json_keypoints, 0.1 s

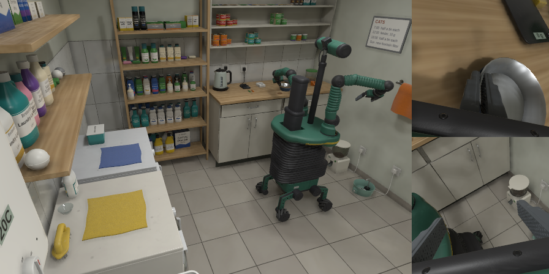R 340 -181 1098, 21 73 -65, 95 -31 -5, 110. L 246 872 920, 58 50 -65, 80 -51 32, 6. Base. Camera -1419 -1692 1806, 26 84 -47, 96 -29 1
{"right": {"points": [315.3, -269.2, 1176.4, 278.5, -161.2, 1101.5, 401.9, -201.7, 1095.4]}, "left": {"points": [176.7, 812.7, 997.2, 256.5, 865.6, 923.8, 236.2, 878.7, 915.5]}, "base": [0.0, 0.0, 0.000]}

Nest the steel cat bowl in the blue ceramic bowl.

{"right": {"points": [315.3, -269.4, 1176.3, 278.5, -161.3, 1101.5, 401.9, -201.8, 1095.3]}, "left": {"points": [176.0, 813.2, 997.3, 263.0, 861.4, 926.7, 228.3, 883.6, 912.6]}, "base": [-0.2, 0.1, 0.000]}
